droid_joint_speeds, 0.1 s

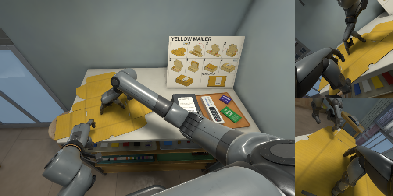R joints 38 13 -34 81 59 -75 -45, 568 43 14, 1 3 -100, 5 100 3, 73, tips 17 -16 121, 29 103 124, 6 44 75, -13 40 67. L joints -19 37 -38 135 -24 -54 52, 427 143 45, 32 -5 -95, -94 9 -32, 38, tips 17 -9 116, 27 -84 118, 6 -44 75, -13 -40 67. Torso joints 691. Base. Head -17 50. Camera 120 -23 592, 62 -19 -77, -29 -96 0

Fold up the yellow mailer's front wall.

[0.00, 0.00, 0.00, 0.00, 0.00, 0.00, 0.00, 0.40, 0.001, 0.015, -0.002, 0.000, 0.000, 0.000, 0.000, 0.000, 0.000, 0.000, 0.000, 0.000, -0.41, -0.03, 0.24, -0.17, -0.56, 0.76, 0.31, 0.60, 0.000, 0.000, 0.000, 0.000, 0.000, 0.000, 0.000, 0.000, 0.000, 0.000, 0.000, 0.000, -0.001, 0.000, 0.000, 0.00, 0.00, 0.00]
